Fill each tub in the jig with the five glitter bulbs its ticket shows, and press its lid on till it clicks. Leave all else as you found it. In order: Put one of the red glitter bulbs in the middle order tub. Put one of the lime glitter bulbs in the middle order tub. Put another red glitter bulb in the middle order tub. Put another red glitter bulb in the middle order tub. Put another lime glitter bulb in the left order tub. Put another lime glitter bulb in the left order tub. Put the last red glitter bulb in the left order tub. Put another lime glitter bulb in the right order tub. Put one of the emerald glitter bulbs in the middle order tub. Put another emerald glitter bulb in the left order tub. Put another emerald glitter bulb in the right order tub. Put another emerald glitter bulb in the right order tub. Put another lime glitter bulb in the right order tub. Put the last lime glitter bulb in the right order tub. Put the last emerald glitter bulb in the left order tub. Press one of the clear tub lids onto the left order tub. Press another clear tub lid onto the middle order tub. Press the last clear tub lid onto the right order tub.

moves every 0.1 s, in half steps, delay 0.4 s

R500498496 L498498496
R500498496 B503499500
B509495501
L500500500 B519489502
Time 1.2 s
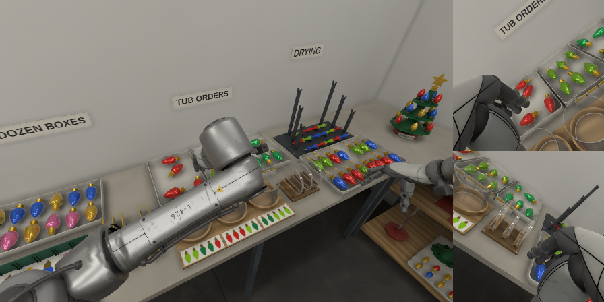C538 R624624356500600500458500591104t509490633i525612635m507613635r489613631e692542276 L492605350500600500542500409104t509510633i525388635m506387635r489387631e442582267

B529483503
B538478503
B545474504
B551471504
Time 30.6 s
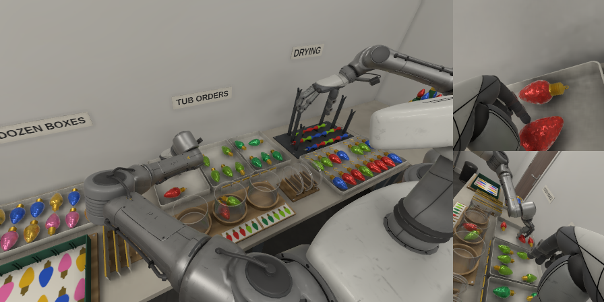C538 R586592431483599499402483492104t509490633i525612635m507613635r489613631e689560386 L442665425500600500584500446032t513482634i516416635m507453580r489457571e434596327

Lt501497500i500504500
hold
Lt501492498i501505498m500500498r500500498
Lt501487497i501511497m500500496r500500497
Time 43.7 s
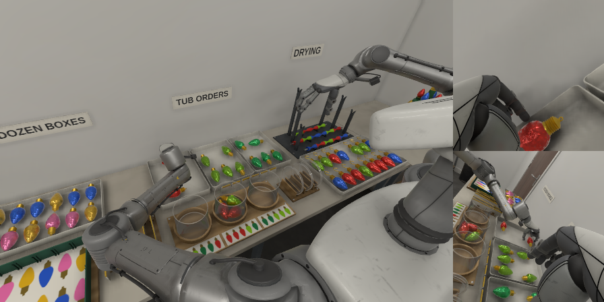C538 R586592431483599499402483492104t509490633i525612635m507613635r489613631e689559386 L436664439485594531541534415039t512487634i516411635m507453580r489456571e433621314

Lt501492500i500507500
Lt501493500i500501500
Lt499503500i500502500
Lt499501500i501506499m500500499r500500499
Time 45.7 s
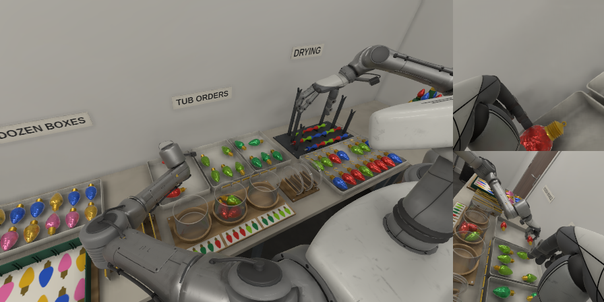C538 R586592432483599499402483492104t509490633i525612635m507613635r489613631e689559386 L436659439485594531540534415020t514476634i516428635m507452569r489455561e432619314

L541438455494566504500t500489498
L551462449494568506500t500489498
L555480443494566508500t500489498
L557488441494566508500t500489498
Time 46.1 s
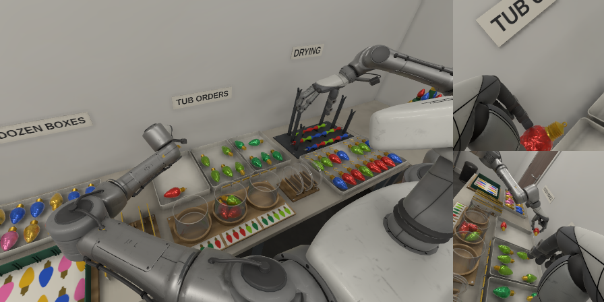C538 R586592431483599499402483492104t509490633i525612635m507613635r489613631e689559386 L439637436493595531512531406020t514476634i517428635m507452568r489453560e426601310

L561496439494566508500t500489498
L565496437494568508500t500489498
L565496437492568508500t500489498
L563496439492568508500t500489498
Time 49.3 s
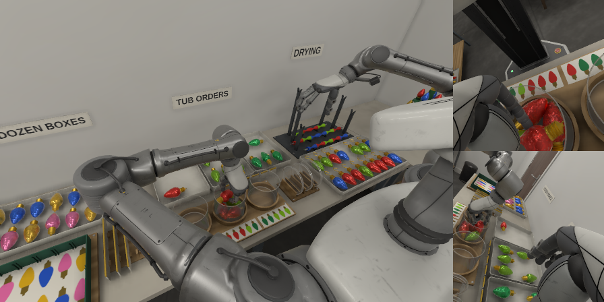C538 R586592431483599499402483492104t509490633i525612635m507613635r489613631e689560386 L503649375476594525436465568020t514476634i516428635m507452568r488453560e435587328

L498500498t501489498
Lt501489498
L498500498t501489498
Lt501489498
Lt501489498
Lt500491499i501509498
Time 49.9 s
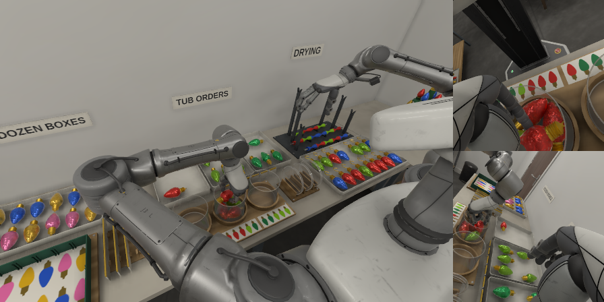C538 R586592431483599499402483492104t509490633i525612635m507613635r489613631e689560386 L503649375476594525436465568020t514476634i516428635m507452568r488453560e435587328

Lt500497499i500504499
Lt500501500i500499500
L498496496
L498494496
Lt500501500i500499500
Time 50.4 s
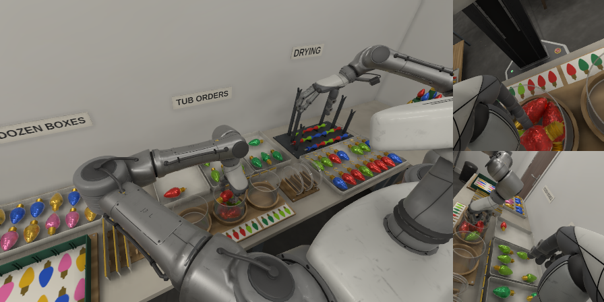C538 R586592431483599499402483492104t509490633i525612635m507613635r489613631e689560386 L503650375476594525436465568020t514476634i516428635m507452568r488453560e435587328

L500496498t499503500i500496500m500501502r500501502
L500496498t499504500i500493500m500501506r500502505
L500494498t500502500i500494500m500502508r500501506
L500482498498500498500i500496500m499501508r500501506
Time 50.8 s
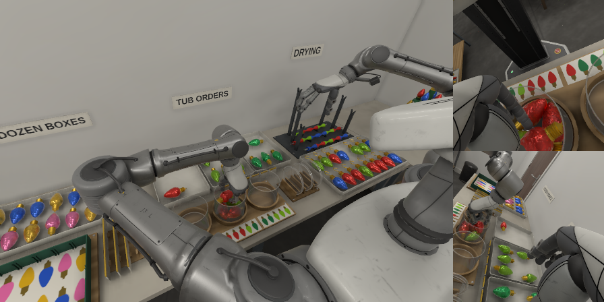C538 R586592431483599499402483492104t509490633i525612635m507613635r489613631e689560386 L503649375476594525436465568022t514478634i516427635m507452568r488453560e434586328

L500466498494500494500t500499500m499500506r501501505
L502460494482500484500m500499504r501502504
L504462492473500473500m500499503r501501503
L504454492469500467500m500500502r500501502
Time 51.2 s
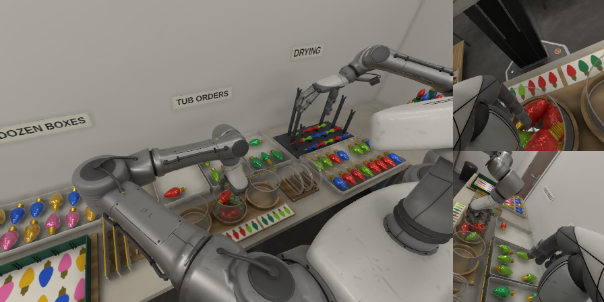C538 R586592431483599499402483492104t509490633i525612635m507613635r489613631e689560386 L503648375476594525436465568028t513481634i516420635m507453574r489455565e434586328

L502442498471498471500e506492508
L489442526482482486500e510478512
L477450560494466502500e514470516
L466472589504452512500e514478516
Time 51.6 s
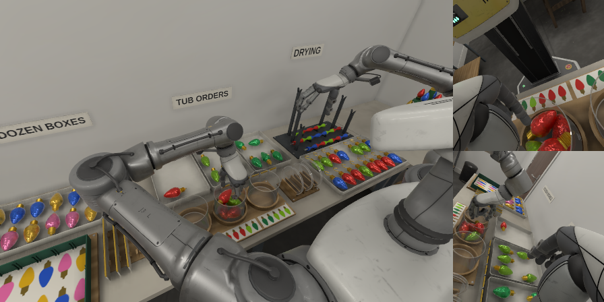C538 R587592431483599499402483492104t509490633i525612635m507613635r489613631e689560386 L504641373489599512432484572028t514480634i516419635m507453580r490456570e434584327

L460494605508444516500e518484522
L456510613508438518500e521492526
L454514613510438518500e525494533
L456512615510440518500e531494537
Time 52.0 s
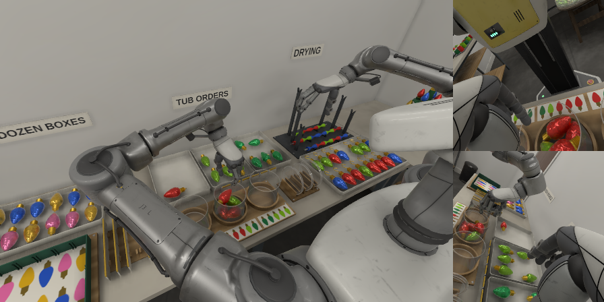C538 R587592431483599499402483492104t509490633i525612635m507613635r489613631e689560386 L502630381496600501421496561028t514480634i516419635m507453580r489457571e436581329

L456512615510440518500e537494541
L456514615510440520500e545496547
L456518615510440520500e553502553
L458532611510444518500e559514557
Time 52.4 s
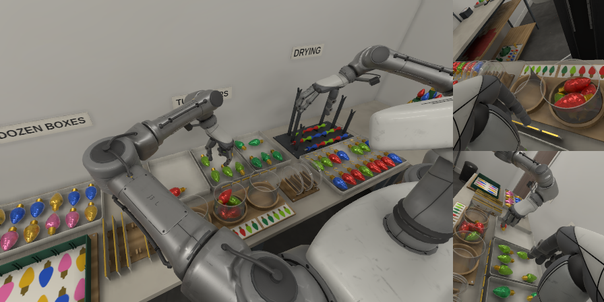C538 R586592432483599499402483492104t509490633i525612635m507613635r489613631e689560386 L492632404484599500404484523028t514480634i516419635m507453580r489457571e440578334

L460550601508452516500e567526559
L468558579506464512500
L477552554504476510500
L487532528
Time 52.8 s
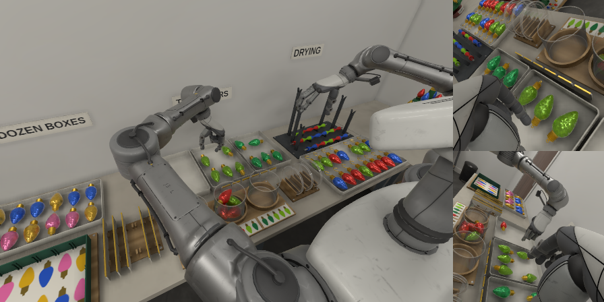C538 R586592431483599499402483492104t509490633i525612635m507613635r489613631e689560386 L483635428473596494406472481028t514480634i516419635m507453580r489457571e449577344

L496512508504496504500
L498502498
hold
L500502496500500502500t500502500i500498500
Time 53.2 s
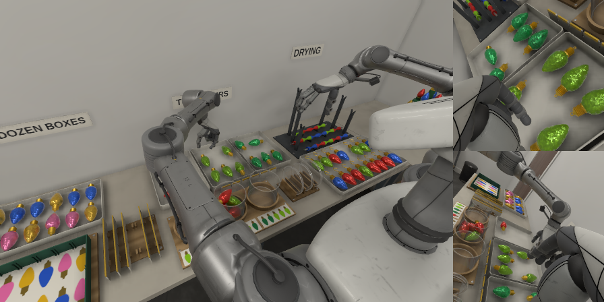C538 R586592432483599499402483492104t509490633i525612635m507613635r489613631e689560386 L477645443468594488415466459028t514480634i516419635m507453580r489457571e461582354

L500524498496502508500t500503500i500497500
L500550498494502514500
L500568496494502512500
L500566496498502508500
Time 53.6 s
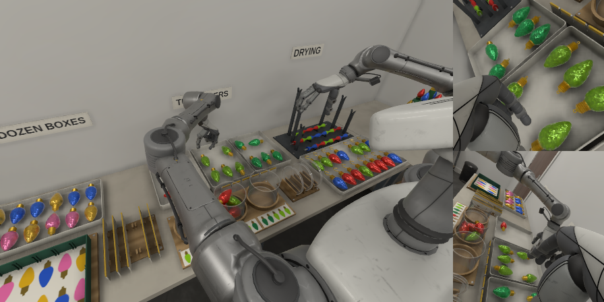C538 R586592431483599499402483492104t509490633i525612635m507613635r489613631e689560386 L477646443467594489416466458028t514480634i516419635m507453580r489457571e462583355

L500556496e518528510
L500542496500500502500e518524510
L500522496500500502500e516518510
L500510496e510510504
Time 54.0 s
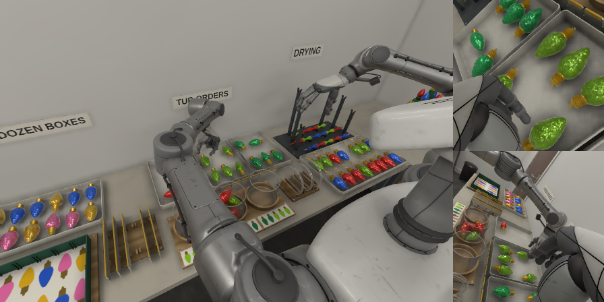C538 R587592432483599499402483492104t509490633i525612635m507613635r489613631e689560386 L477657443460591486418458461032t513482634i516416635m507453580r489457571e466588357

Le508500504
hold
Lt500498500i500501500
Lt501495500i500505500
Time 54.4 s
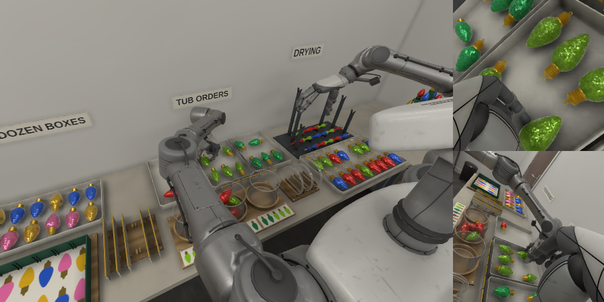C538 R587592431483599499402483492104t509490633i525612635m507613635r489613631e689560386 L477664443459590486419456461032t513483634i516416635m507453580r489457571e468593358

Lt501492500i500508500
hold
Lt500497500m500500499
Lt500493499i501508499m500500497r500499497
Lt500489498i501512498m500500496r500500497
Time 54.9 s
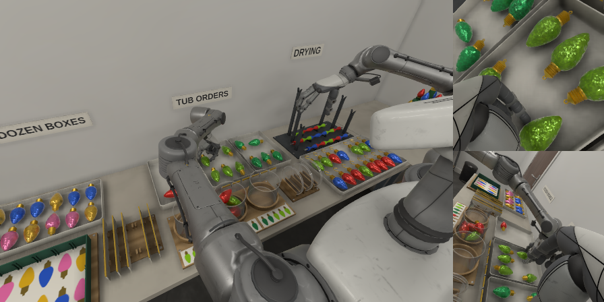C538 R586592431483599499402483492104t509490633i525612635m507613635r489613631e689559386 L476665443459590486419457461029t513481634i516417635m507453580r489457571e468592358

Lt500489498r500500497
Lt501486497i501512497m500500497r500500497
Lt501486497m500500497r500500497
Lt501486497m500500497r500500497
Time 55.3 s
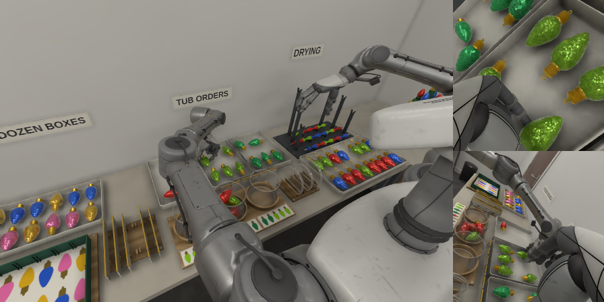C538 R586592431483599499402483492104t509490633i525612635m507613635r489613631e689559386 L476665443459590486419456461022t514476634i516423635m507453579r489457571e468592358

Lt501487497m500500497r500499497
Lt501487498m500500497r500499497
Lt501487498m500500497r500499497
L502496496t501487498m500500497r500499497
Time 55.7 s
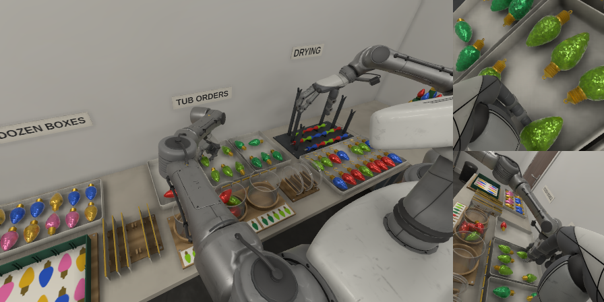C538 R586592431483599499402483492104t509490633i525612635m507613635r489613631e689559386 L476665443459590486419456461020t514475634i516424635m507453575r489456566e468592358

Lt501487497m500499497
L500498496t501487497r500499499
Lt501487497m500499499r500499499
Lt501487497i502513497m500499499
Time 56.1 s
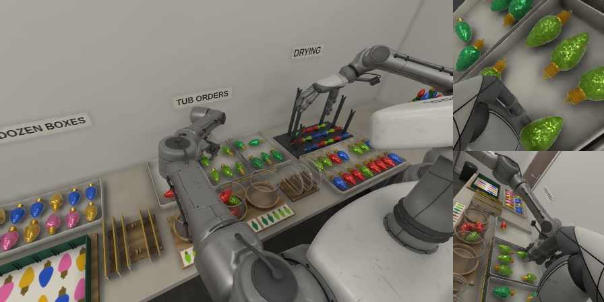C538 R586592431483599499402483492104t509490633i525612635m507613635r489613631e689559386 L476665443459590486419456461020t514475634i516424635m507453571r489455563e468592358

L500484496t501487497
L500456496t500487497
L500422496500500498500t500487497
L500394494502500496500t500487497
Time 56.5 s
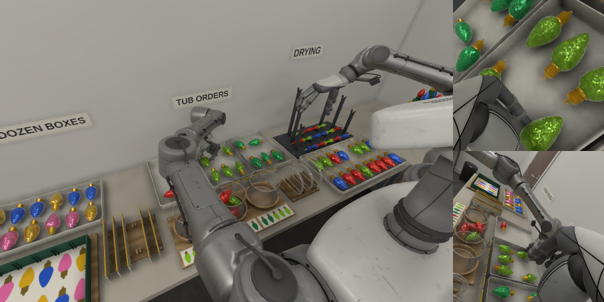C538 R586592431483599499402483492104t509490633i525612635m507613635r489613631e689559386 L477665443459590486419456461020t514475634i516424635m507452568r489454560e467592358

L496380480502500492500t500487497e476438482
L495378454504498488500t501487497e445432457
L494400420504498484500t501487497
L490436386504498482500t501487497
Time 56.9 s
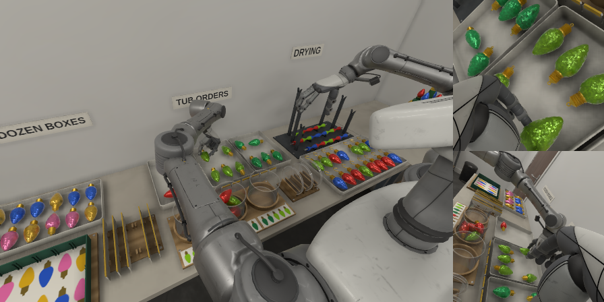C538 R586592432483599499402483492104t509490633i525612635m507613635r489613631e689559386 L477654443459590486418457461021t514475634i517424635m507451567r489454560e466588357

L489470366504498482500t501487497
L489488358504498482500t501487497e400490376
L491496358504498480500t501487497e414494372
L491498358504498480500t501487497e427498369
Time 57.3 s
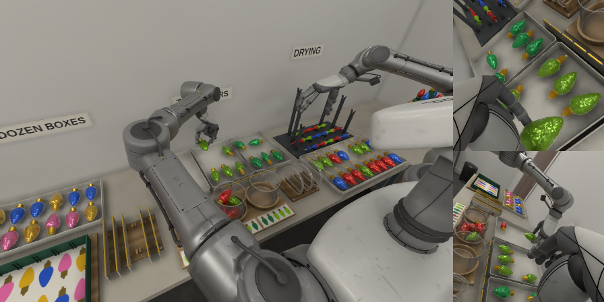C538 R587592431483599499402483492104t509490633i525612635m507613635r489613631e689560386 L476632432467594489415465459021t514475634i517424635m507451567r489454560e454575348

L491498358504498480500t501487497i501512497
L489498356502498480500t501487497
L489498356502498480500t501487497
L491498358504498480500t500487497
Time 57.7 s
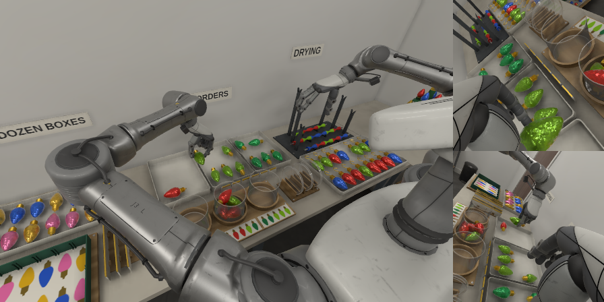C538 R586592431483599499402483492104t509490633i525612635m507613635r489613631e689560386 L475629405478597494412478457021t514475634i517424635m507451567r489454560e433571322

L493506366504498482500t500487497e489490358
L492526386502500484500t500487497e498490380
L496544420500500488500t500487497
L497558458t500487497
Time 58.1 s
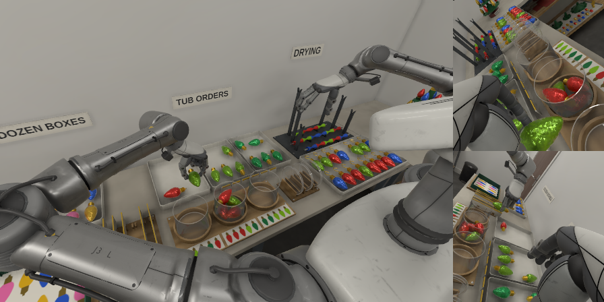C538 R586592431483599499402483492104t509490633i525612635m507613635r489613631e689560386 L473629376490599498411490455021t514475634i517424635m507451567r489454560e422571292

L500562486t500487497
L500562496t500487497
L500560498t500487497
L500560496t500487497
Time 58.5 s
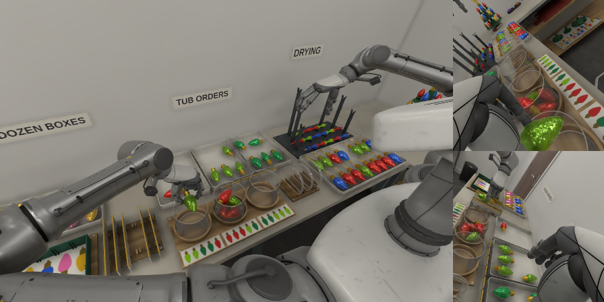C538 R586592431483599499402483492104t509490633i525612635m507613635r489613631e689560386 L472635356499600501411500455021t514475634i517424635m507451567r489454560e420569267

L502560498502500498500t500487497
L502556500504500492500t500487497
L504548500506500488500t500487497
L502538500508500488500t500487497
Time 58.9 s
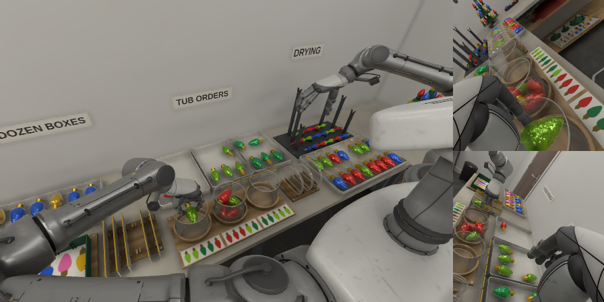C538 R586592431483599499402483492104t509490633i525612635m507613635r489613631e688560386 L472648356500600500411500455021t514475634i517424635m507451567r489454560e419574267

L502526500506498492500t500487497e498512498
Lt500487497e500502504
L502500498502500498500t500487497
Lt500487497
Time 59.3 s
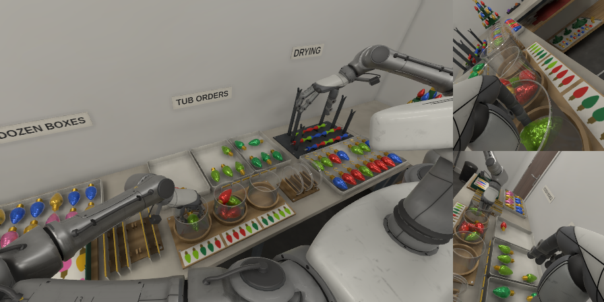C538 R586592431483599499402483492104t509490633i525612635m507613635r489613631e688560386 L473659356506600502411506455021t514475634i517424635m507451567r489454560e418581268

L500498498t500487497
Lt500487497
Lt500493499i501507499
L502496498t500499500i500501500
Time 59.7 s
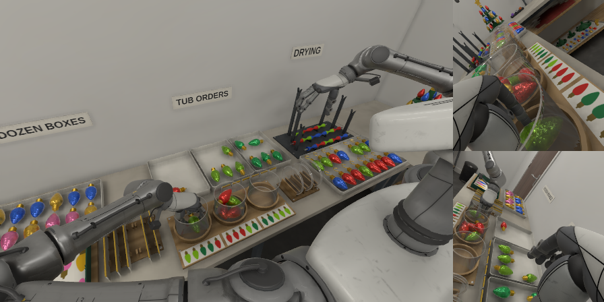C538 R586592431483599499402483492104t509490633i525612635m507613635r489613631e688560386 L473661356509599505411510455021t514475634i517424635m507451567r489454560e418582268

Lt500501500i500499500
L500496498
L500496498t500501500i500499500
L500494498i500499500
Lt500503500i500497500
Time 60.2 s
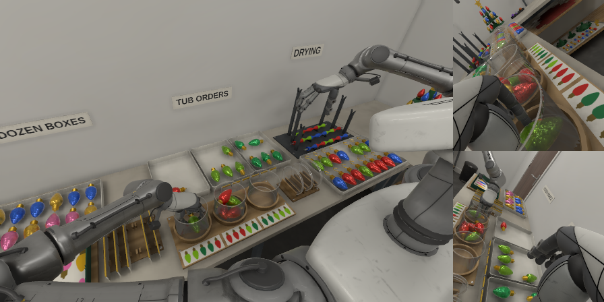C538 R586592431483599499402483492104t509490633i525612635m507613635r489613631e688560386 L473661356509599505411510455022t514476634i517423635m507451567r489454560e418582268

L500496500m500500501r500501501
L500488500m500501506r500502505
L500470498
L500450496498500504500
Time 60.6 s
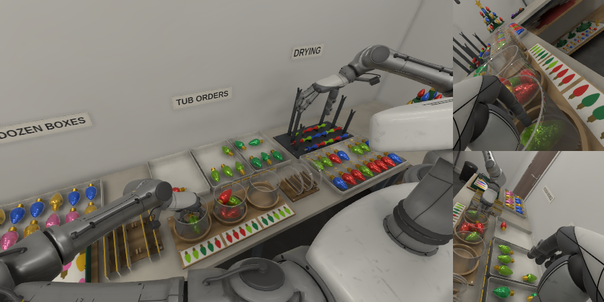C538 R586592431483599499402483492104t509490633i525612635m507613635r489613631e688560386 L473661356509599505411510455024t514477634i516422635m507451567r489454560e418582268

L500434496496500508500
L500424498494500510500r500500501
L498420498494500510500m500501503r500500503
L500418504494502510500m500501505r500501505
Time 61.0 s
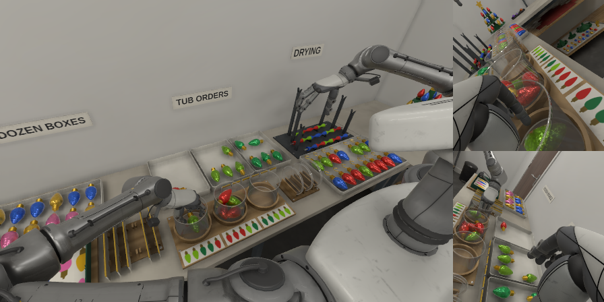C538 R586592431483599499402483492104t509490633i525612635m507613635r489613631e688560386 L473657356509600505411510455027t514479634i516419635m507452573r489456564e419581267

L506414522m500500505r500501505e503470528
L515428554498504504500m500500504e501482566
L526464595498508506500e500504616
L536498623496510508500r500500501
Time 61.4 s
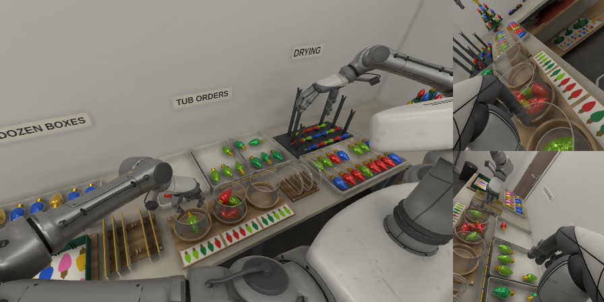C538 R586592431483599499402483492104t509490633i525612635m507613635r489613631e688560386 L472641356502600501411502454027t514480634i516419635m507453575r489456567e420574266

L539512635496510508500
L539514635498510508500
L537516631500510508500e545524649
L538524627500510508500e555524639
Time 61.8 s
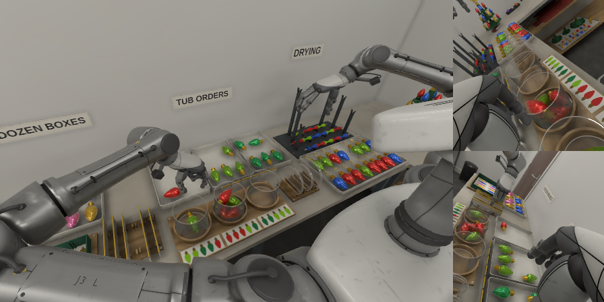C538 R586592431483599499402483492104t509490633i525612635m507613635r489613631e688560386 L476630369497600499409497458027t514480634i516419635m507453580r489457571e420570278

L534542621502510506500e561534629
L528556605502508506500e560540607
L520558578502504504500e549536575
L511546546
